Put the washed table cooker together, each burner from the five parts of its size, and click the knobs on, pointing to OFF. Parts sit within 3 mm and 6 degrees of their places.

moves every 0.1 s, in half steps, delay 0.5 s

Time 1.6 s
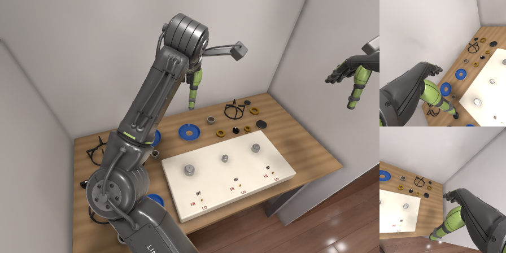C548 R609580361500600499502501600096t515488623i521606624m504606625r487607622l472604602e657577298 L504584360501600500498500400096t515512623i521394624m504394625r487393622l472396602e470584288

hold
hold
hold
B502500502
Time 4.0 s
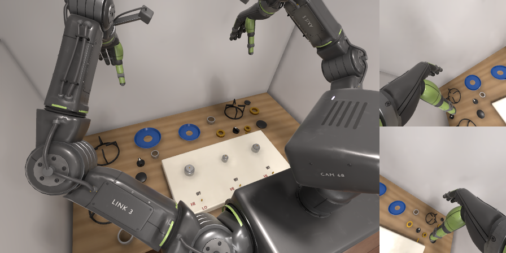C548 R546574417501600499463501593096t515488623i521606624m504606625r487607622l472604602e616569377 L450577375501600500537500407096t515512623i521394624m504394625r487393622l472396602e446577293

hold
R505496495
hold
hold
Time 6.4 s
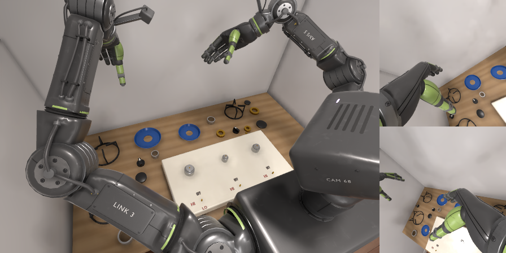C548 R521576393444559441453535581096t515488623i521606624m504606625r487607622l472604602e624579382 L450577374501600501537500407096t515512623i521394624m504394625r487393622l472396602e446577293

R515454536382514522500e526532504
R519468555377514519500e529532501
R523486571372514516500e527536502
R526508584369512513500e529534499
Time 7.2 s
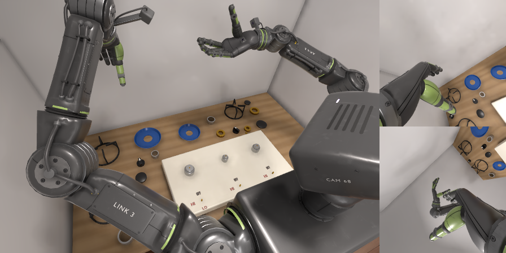C548 R518552396430432480434573484096t515488623i521606624m504606625r487607622l472604602e636591384 L450577374501600500537500407096t515512623i521394624m504394625r487393622l472396602e446577293

R536624565370518506500
R542638558371524504500e523522493
R548642548379530500500e521526493
R554636537392534497500
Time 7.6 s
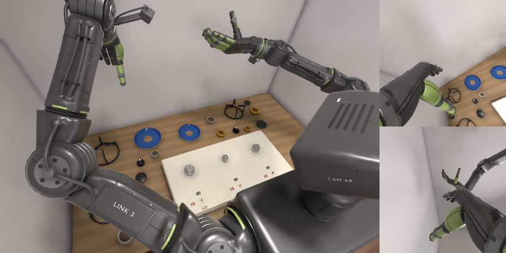C548 R524559416436439546426534441096t515488623i521606624m504606625r487607622l472604602e642598383 L450577374501600501537500407096t515512623i521394624m504394625r487393622l472396602e446576293

R556620528406536495500
R558606517418536493500e506520499
R557596507428534492500e504524501 L501498498
R555588497434532491500e504518499
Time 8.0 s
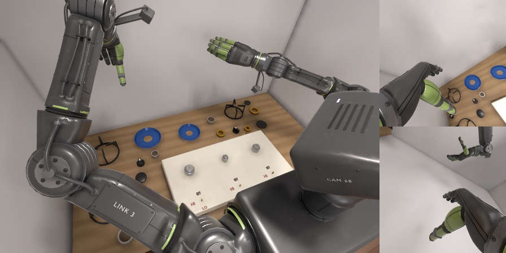C548 R533593435449515585417466456096t515488623i521606624m504606625r487607622l472604602e648604382 L450577374501600501537500407096t515512623i521394624m504394625r487393622l472396602e446577293

R553578488440530490500e502512500
R549566480446528490500e500512500
R545558475453524491500e502514500 Le501502506
R539548472458520489500e498510500
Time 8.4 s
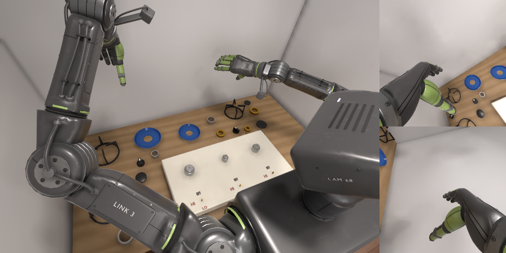C548 R544618440469565569410456502096t515488623i521606624m504606625r487607622l472604602e651609380 L450577374501600500537500407096t515512623i521394624m504394625r487393622l472396602e446577293

R535540473463518490500e498508500
R529532475470516493500e498508500
R523524476476512493500e498510500
R518516481480508494500
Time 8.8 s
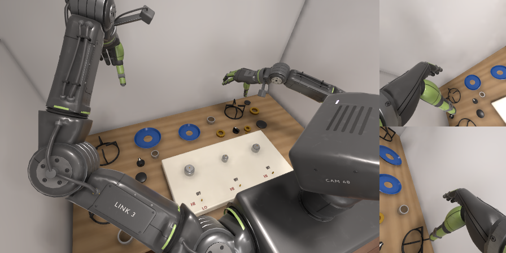C548 R557639436488594533414474543096t515488623i521606624m504606625r487607622l472604602e653613380 L450577374501600500537500407096t515512623i521394624m504394625r487393622l472396602e446577294

R513512487486506495500
R508506490493504497500
hold
hold
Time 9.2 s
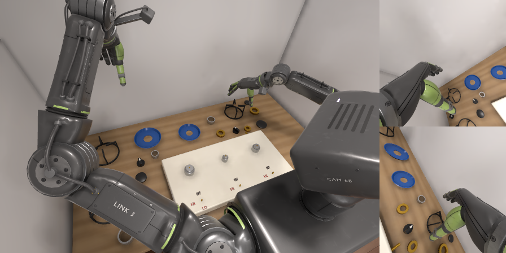C548 R565648429497600509419492558096t515488623i521606624m504606625r487607622l472604602e654615379 L450577374501600500537500407096t515512623i521394624m504394625r487393622l472396602e446577294

R502498500500500500500
hold
hold
Rr500499500
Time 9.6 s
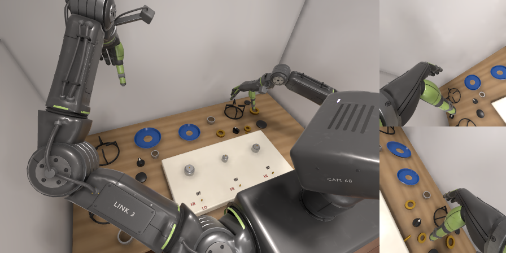C548 R567650427500600500421500562096t515488623i521606624m504606625r487607622l472604602e654616379 L450577374501600500537500407096t515512623i521394624m504394625r487393622l472396602e446577294

Ri501500500m501500500r500482501l500495503
Ri502500500r501452490l503467506
Rm502500500r502437461l507440489
Ri502500500r502455449l507442460
Rr501481459l502470454
Rr501498483l500494469
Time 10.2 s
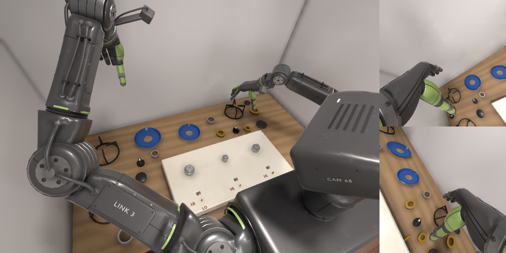C548 R567650427500600500421500562096t515488623i521606624m504606625r487607622l472604602e654616379 L450577374501600500537500407096t515512623i521394624m504394625r487393622l472396602e446577294

Rl501501489
Rr500501495l501500496
Lr500501500
Rr500500498 Li501500500m501500500r500518501l500505503
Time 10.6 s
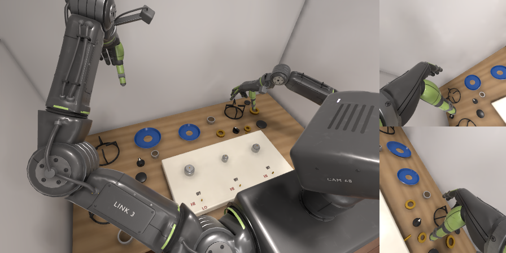C548 R567650427500600500421500562096t515488623i523605624m506606625r489542587l478545592e654616379 L450577374501600500537500407096t515512623i521394624m504394625r487393622l472396602e446577294

Rr500500499 Li502500500r500547490l503533506
Li502500500m502500500r502563461l507560489
Lr503545449l507558460
Lr502519457l502530454
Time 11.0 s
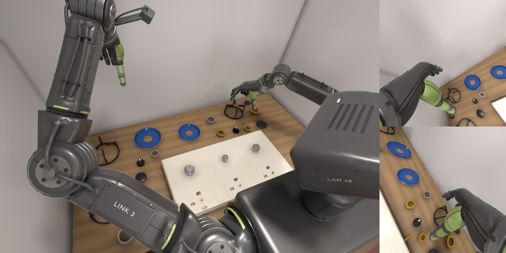C548 R567650427500600500421500562096t515488623i524605624m506606625r490540569l479539561e654616379 L450577374501600500537500407096t515512623i521394624m504394625r487393622l472396602e446577294

Ll501506469
Ll501499491
Rt500504501i500494501m500495500 L501500498r500500497l501500496
Rt500512501i500485501m500488500 L501514504
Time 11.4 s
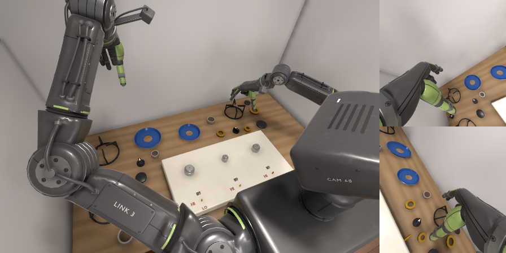C548 R567650427500600500421500562096t515488623i524605624m506606625r490540567l479539560e654616379 L450577374501600500537500407096t515512623i522395624m505394625r487428618l474416609e446577294

Rt500511501i500486501m500488500 L499532513t500496501i501506501m500505500
Rt500513500i500489500m500488500 L498556525t500488501i501515501m500512500
Rt500512500i500489500m500488500 L496576534t500489501i500514501m500512500
Rt500513500i500489500m500488500 L495590538t500487500i500511500m500512500e487536507
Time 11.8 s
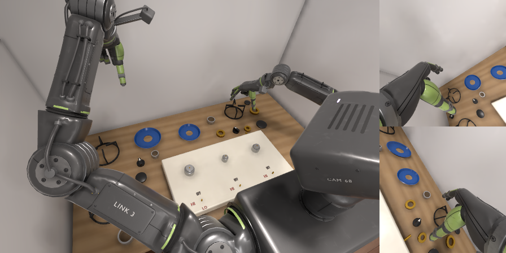C548 R567650427500600500421500562096t515488623i524605624m506606625r490540566l479539560e654616379 L450577374501600500537500407096t515512623i523394624m506394625r490460568l478461562e446577294

Rt500513500i500489500m500488500 L495592540t500488500i500511500m500512500e490536509
Rt500511500i500488500m500488500 L497594540t500487500i500511500m500512500e491540514
Rt500510500i500488500m500488500 L497594540t500487500i500511500m500512500e494540516
Rt500509500i500489500m500488500 L496596542t500489500i500512500m500512500e496540519
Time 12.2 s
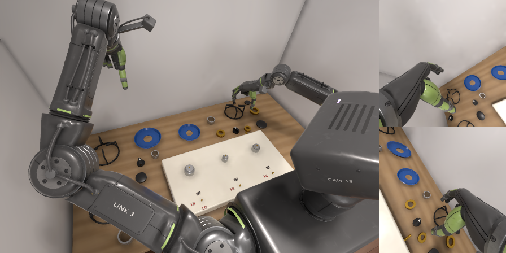C548 R567650427500600500421500562079t515499624i524591626m506595625r490540566l479539560e654616379 L450582377501600501537500407096t515510624i524398625m506397625r490460566l479461560e445581294

Rt500509500m500495500 L496596542t500490500i500512500m500512500e499540523
Rt500505500m500495500 L497594540t500491500i500511500m500512500e501538522
Rt500503500m500497500 L497594540t500491500i500506500m500505500e505538528
Rt500502499i500498499m500498499 L497594540t500495500i500504500m500505500e507540529
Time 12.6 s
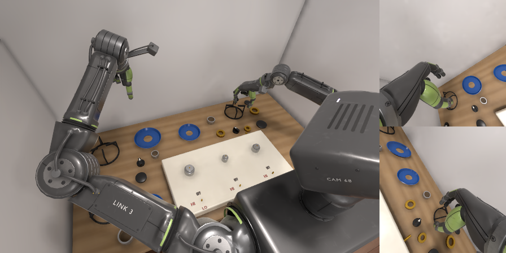C548 R567650427500600500421500562046t515516624i524576626m506578625r490540566l479539560e654616379 L449604387501600500538500407061t515492624i524417626m506415625r490460566l479461560e442589296

Rt501511497i499494498m500495498r500500498l500501498 L495596540502500501500t500497500e510540533
Rt500503500i500499500m500498500r500500499l501500500 L495596538i500502499m500502499e512542534
Rt500508498i499497499m500496499r500500498l500500499 L497596538t501489497i499506498m500505498r500499499l500499498e517538535
Rt499496502i500504501m500502501r500500501l500500501e496502501 L497596538t500497499i500501499m500502499r500499500l500500499
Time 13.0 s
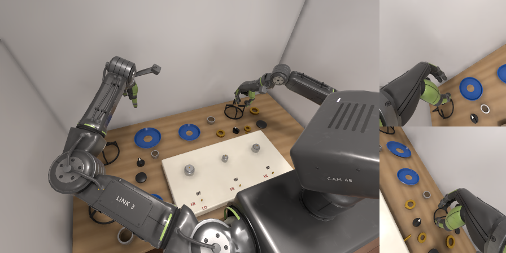C548 R567650427500600500421500562026t515526624i524565626m506568625r490540566l479539560e654616379 L448625396501600500538500407033t515479624i524432626m506430625r490460566l479461560e442597300

Re498498500 L495594538t500491498i499503499m500504499r500500499l500500498e524546542
R500492498 L495588540t499504501i500496501m500498501r500500501l500500501
Rt500498500 L496600534
L497582530i501497501r500500501
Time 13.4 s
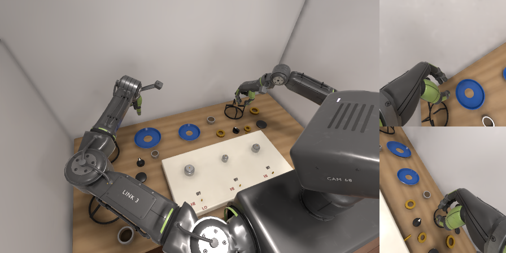C548 R567650427500600500421500562016t516532623i523561624m506564624r490540565l478539559e654616379 L447644405501600501538500407024t515474624i524435626m506434625r490460566l479461560e444606306

L499568521500500502500t500502501
L499546513
L499530504
L500514500
